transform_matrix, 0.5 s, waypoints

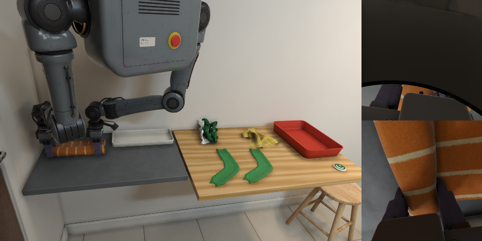R 318 44 15, 0 0 -100, 87 -49 0, 42. L 422 226 15, 0 0 -100, 87 -49 0, 46. Base. Camera -649 415 687, 65 -61 -45, -65 -75 8
right matrix: 0.490 0.872 -0.002 0.318 0.872 -0.490 0.002 0.044 0.001 -0.002 -1.000 0.015; gripper: 0.042
left matrix: 0.490 0.872 0.000 0.422 0.872 -0.490 -0.001 0.226 -0.001 0.001 -1.000 0.015; gripper: 0.046
base: 0.000 0.000 0.000

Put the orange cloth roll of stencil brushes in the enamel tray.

right matrix: 0.490 0.872 -0.001 0.318 0.872 -0.490 0.002 0.044 0.001 -0.002 -1.000 0.015
left matrix: 0.490 0.872 0.001 0.422 0.872 -0.490 -0.001 0.226 0.000 0.001 -1.000 0.015; gripper: 0.017
